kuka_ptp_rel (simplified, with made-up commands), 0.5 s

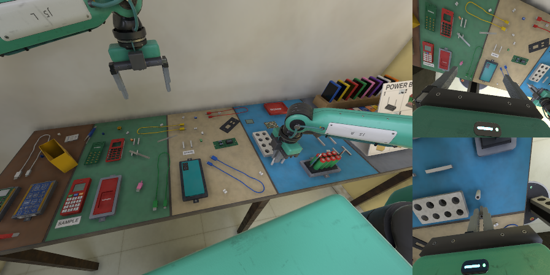R joints 96 88 -109 130 -99 79 -39, 388 -416 44, 0 1 -100, -99 14 0, 9. L joints 113 15 -92 84 -68 97 -110, 578 -4 320, 0 0 -100, 0 -100 0, 110. Torso joints 590. Base. Camera 130 -29 559, 65 -23 -73, -33 -94 0

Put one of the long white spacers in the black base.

R: PTP_REL {A1 4.44, A2 3.10, A3 6.96, A4 1.02, A5 7.13, A6 8.94, A7 -2.81}
R: GRIP(0.0)
